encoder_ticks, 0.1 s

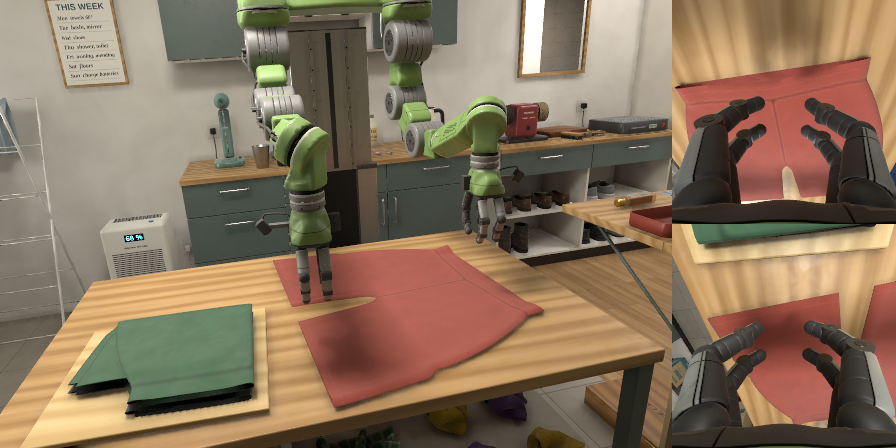R joints 0 30 43 19 143 113 -32, 645 -200 133, 0 0 -100, -100 9 0, 44, tips 18 -30 146, 18 30 146, -18 30 146, -18 -30 146. L joints 2 -9 53 67 122 145 -65, 496 211 132, -1 0 -100, 100 -10 -1, 44, tips 18 30 146, 18 -29 147, -18 -29 147, -18 29 147. Torso joints 784. Base. Camera 1375 -297 488, -93 18 -31, 21 97 -7
2051,2392,2534,2267,3676,3331,1686,44,18,-30,146,18,30,146,-18,30,146,-18,-30,146,2069,1946,2653,2808,3439,3697,1306,44,18,30,146,18,-29,147,-18,-29,147,-18,29,147,784,0,0,2048

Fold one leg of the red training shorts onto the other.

2034,2432,2491,2252,3689,3306,1660,44,18,-30,147,18,30,146,-18,30,146,-18,-30,146,2073,1978,2620,2806,3448,3684,1369,44,18,30,147,18,-30,147,-18,-30,147,-18,30,147,784,0,0,2048
